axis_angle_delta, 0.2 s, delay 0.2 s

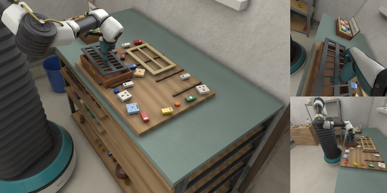R 347 -400 96, -6 7 -100, 67 74 1, 54, tips 15 0 124, 15 93 125, 6 45 63, -10 42 56, -22 41 51. Base. Camera -371 -1087 743, 63 39 -67, 56 -83 4

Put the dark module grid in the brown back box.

position: 0.0 0.0 -0.2; rotation: -0.89 -0.28 -0.35 0.1; gripper: 3.8; thumb: 0.1 2.0 0.0; index: 0.1 -1.9 0.0; middle: 0.0 0.0 0.0; ring: 0.0 0.0 0.0; little: 0.0 0.0 0.0
base: 0.0 0.0 0.0
